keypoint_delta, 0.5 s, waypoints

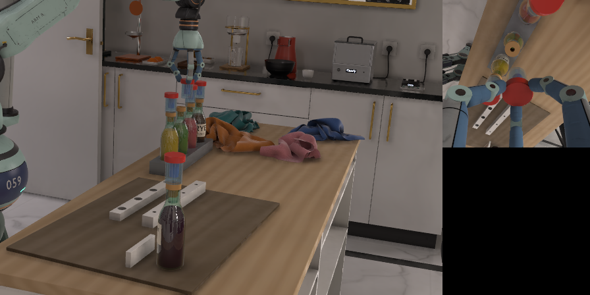R -87 316 2051, 2 100 -5, 96 -3 -29, 35, tips 0 -24 145, 23 13 146, -23 13 146. Base. Camera 604, 2 25 97, 100 -6 0

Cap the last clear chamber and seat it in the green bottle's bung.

R481500538515500495487501505t500529484i463479474m537479473 B500500500
